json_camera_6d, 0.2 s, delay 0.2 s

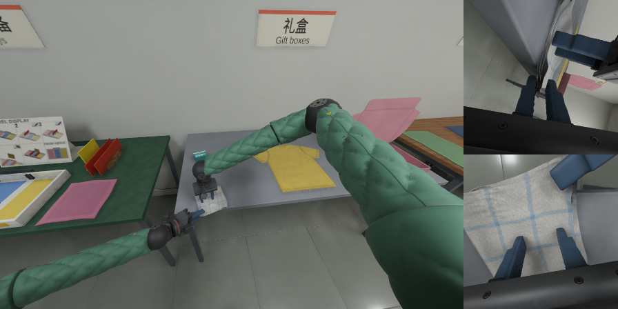R -129 230 809, 0 78 63, -94 21 -26, 45. L -146 284 744, 67 -15 73, 25 -88 -40, 16. Base. Camera 700, 0 -78 -62
{"right": {"position": [-0.129, 0.230, 0.809], "rotation": [0.335, 0.592, -0.733, -0.942, 0.208, -0.263], "gripper": 0.045}, "left": {"position": [-0.146, 0.284, 0.744], "rotation": [-0.703, -0.448, 0.552, 0.247, -0.882, -0.401], "gripper": 0.016}, "base": [0.000, 0.000, 0.000]}

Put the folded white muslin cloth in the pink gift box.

{"right": {"position": [-0.129, 0.231, 0.810], "rotation": [0.336, 0.592, -0.733, -0.942, 0.212, -0.261], "gripper": 0.045}, "left": {"position": [-0.147, 0.287, 0.745], "rotation": [-0.703, -0.451, 0.549, 0.254, -0.881, -0.399], "gripper": 0.000}, "base": [0.000, 0.000, 0.000]}
